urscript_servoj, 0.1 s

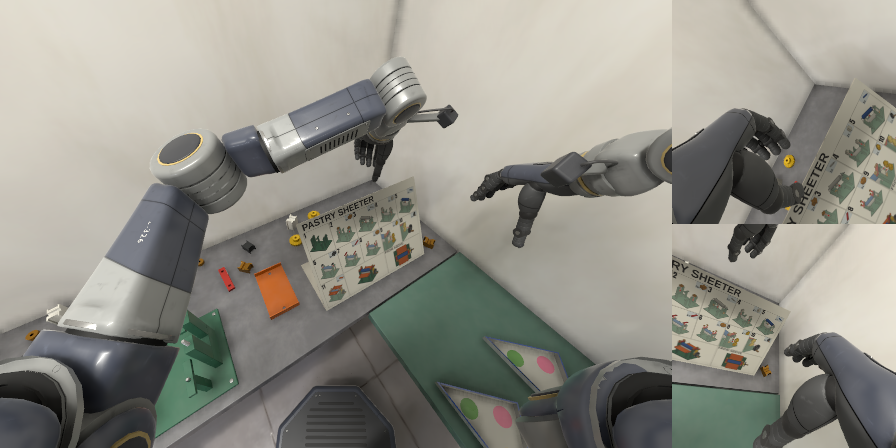R joints 80 88 -51 116 90 -93 24, 403 -299 1228, -1 0 -100, 98 17 -1, 96, tips 15 -12 123, 21 106 124, 4 106 125, -13 107 122, -28 104 102. L joints -8 100 -80 58 59 -89 61, 587 -95 1204, 0 5 -100, -100 2 0, 44, tips 15 -18 125, 21 -76 125, 4 -77 125, -12 -77 122, -27 -79 109. Torso joints 670. Base. Head 0 48. Camera 113 0 1530, 67 0 -75, 0 -100 0
servoj([1.4031, 1.5293, -0.8871, 2.0235, 1.5641, -1.6187, 0.4230]) # right
rq_move(0) # right
set_thumb([0.015, -0.012, 0.123]) # right
set_index([0.021, 0.106, 0.124]) # right
set_middle([0.004, 0.106, 0.125]) # right
set_ring([-0.013, 0.107, 0.122]) # right
set_little([-0.028, 0.104, 0.102]) # right
servoj([-0.1373, 1.7529, -1.3934, 1.0124, 1.0300, -1.5607, 1.0612]) # left
rq_move(139) # left
set_thumb([0.015, -0.018, 0.125]) # left
set_index([0.021, -0.076, 0.125]) # left
set_middle([0.004, -0.077, 0.125]) # left
set_ring([-0.012, -0.077, 0.122]) # left
set_little([-0.027, -0.079, 0.109]) # left
set_torso([0.670])
set_base([0.000, 0.000, 0.0000])
set_head([0.0018, 0.8393])

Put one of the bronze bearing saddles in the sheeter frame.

servoj([1.4050, 1.5304, -0.8840, 2.0267, 1.5668, -1.6205, 0.4249]) # right
servoj([-0.1348, 1.7540, -1.3926, 1.0196, 1.0301, -1.5630, 1.0650]) # left
rq_move(138) # left
set_thumb([0.015, -0.018, 0.124]) # left
set_middle([0.004, -0.076, 0.125]) # left
set_ring([-0.012, -0.078, 0.122]) # left
set_base([0.025, 0.005, -0.1230])
